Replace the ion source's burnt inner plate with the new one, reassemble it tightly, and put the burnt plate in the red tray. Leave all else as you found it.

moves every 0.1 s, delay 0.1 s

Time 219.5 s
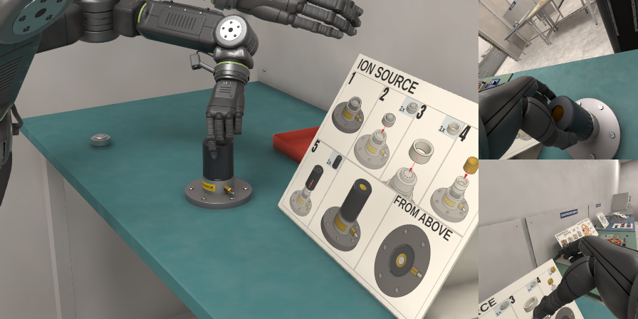C522 R526548493568558545567476430081t513490603i518589604m503590605r489590602l476588586e447525422 L489621572499600500521500598034t513493605i513429605m505463562r492466555l482467550e429571622

Lm500500497l501500498
L498499501500485499500t502478497i502523496m500500497r500500498l501499498
L498499501501463499500r500500498e477490519
L498499501501443500500t502478497m500500497r500500498l500500498
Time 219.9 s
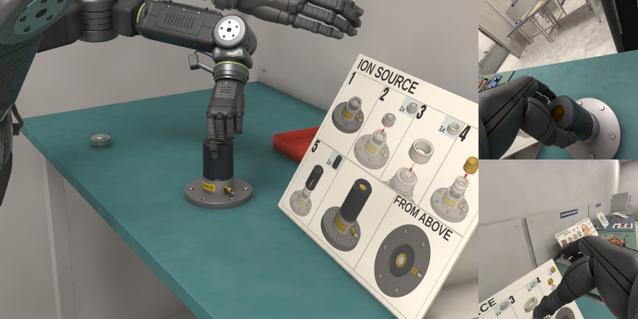C522 R526548493568558545567476430081t513490603i518589604m503590605r489590602l476588586e447525422 L490621572500600500512500599033t512492605i513430605m505463558r492466552l483466547e428571622

L498499501500432500500r500500498l500500498e463469522
L498499500499432499500
L498499500499437498500t503479497m500500498r499500498l500500498
L498499500499443499500
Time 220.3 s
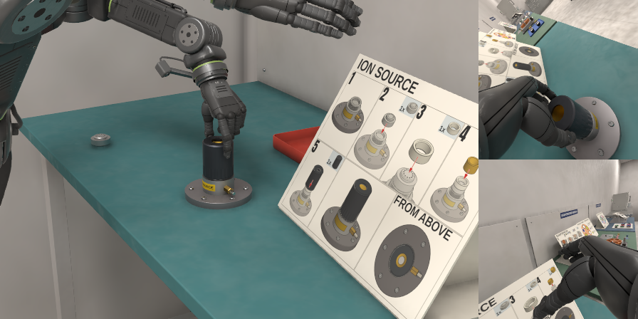C522 R525548493568558545567476430081t513490603i518589604m503590605r489590602l476588586e447525422 L490621573499600502442498581033t512492605i513430605m505463555r492466550l482466545e417562629

L498499499499447499500e498454483
L498499499499448500500m500499499r500499499l500499499e503476488
L498499499499447499500
L499499499500441499500
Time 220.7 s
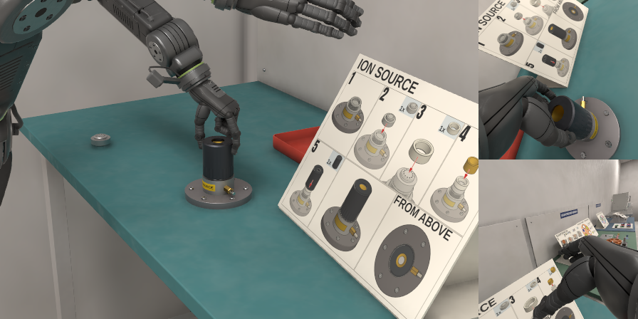C522 R526548493568558545567476430081t513490603i518589604m503590605r489590602l476588586e447524422 L489621573498600500405498532033t511492605i513430605m505463553r492466548l482466543e415548626

L499499499501434498500
L499499499501430498500e537488461
L499499498501428499500t504479497i501523496r500499499e540478446
L499499499501428500500e539467429
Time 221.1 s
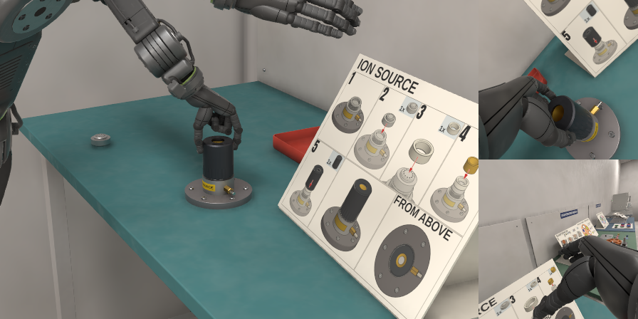C522 R525548493568558545567476430081t513490603i518589604m503590605r489590602l476588586e447524422 L489621573499600499414499450033t512492605i513430605m505462553r492465547l482465543e425544615

L499499499502427500500e536471424
L499499499502427500500e530477421
L499499499502432500500e524487430
L500498499501453500500
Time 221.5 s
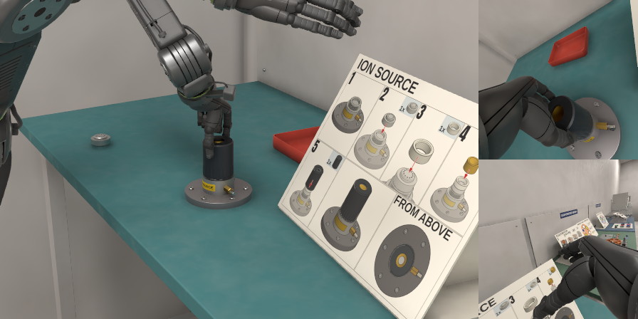C522 R525548493568558545567476430081t513490603i518589604m503590605r489590602l476588586e447525422 L489621573500600499479499402034t513492605i512430605m505462553r492465547l482465543e436535591

L500499499501475500500
hold
L499499499
hold
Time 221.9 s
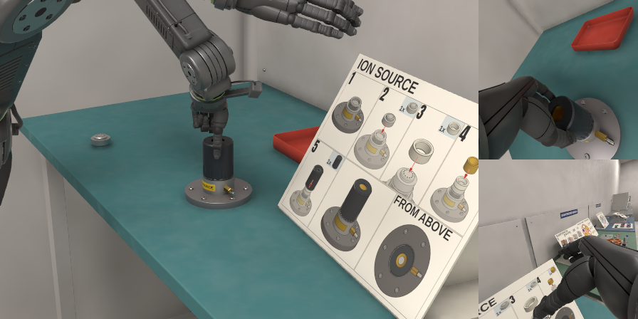C522 R525548493568558545567476430081t513490603i518589604m503590605r489590602l476588586e447524422 L489621573500600500500500400033t512492605i511430605m505462553r492465547l482465543e438535585

Lt504479497i503521497r500499500
L500499499500501499500t501490499i501510499
L500499500500503499500t500501500i499500500r500501500
L500499500500507500500i500499500r500501500
L499499500500511500500t500502500
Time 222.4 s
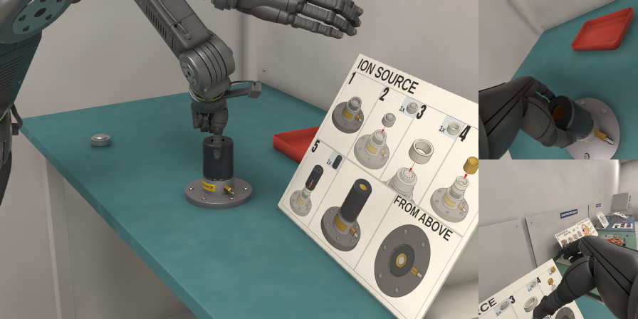C522 R525548493568558545567476430081t513490603i518589604m503590605r489590602l476588586e447525422 L489621573500600500499500400035t512493604i511428605m505462553r492465547l482465543e438535585

L499499500500525500500t500502500i501499500e491491507
L499499501500543500500t500503500i500498500e484491523
L498499501500559500500t500503500i500497500e479501548
L498499500500566500500m500500502r500500501l500500501e475509562
